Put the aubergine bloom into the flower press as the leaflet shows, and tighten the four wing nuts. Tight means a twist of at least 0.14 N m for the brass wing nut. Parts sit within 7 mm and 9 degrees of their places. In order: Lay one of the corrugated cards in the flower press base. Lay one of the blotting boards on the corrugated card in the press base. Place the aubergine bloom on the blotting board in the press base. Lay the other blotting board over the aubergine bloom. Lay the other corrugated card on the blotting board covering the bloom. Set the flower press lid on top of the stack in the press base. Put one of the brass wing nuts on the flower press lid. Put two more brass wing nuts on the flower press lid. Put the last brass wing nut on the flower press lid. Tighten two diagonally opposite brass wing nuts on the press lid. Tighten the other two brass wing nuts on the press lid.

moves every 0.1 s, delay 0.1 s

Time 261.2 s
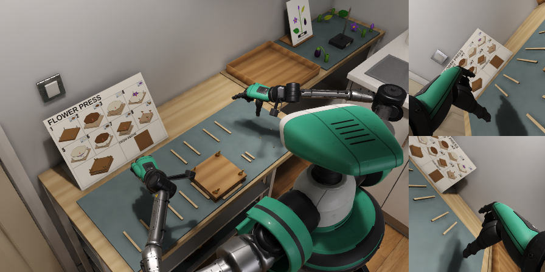C545 R543749539471591531418460541072t515488623i515605624m506544574r490540566l478539560e661714504 L450748452471591531535540415071t515512623i515395624m506457574r490460566l478461560e475709332

hold
hold
hold
hold
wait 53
done
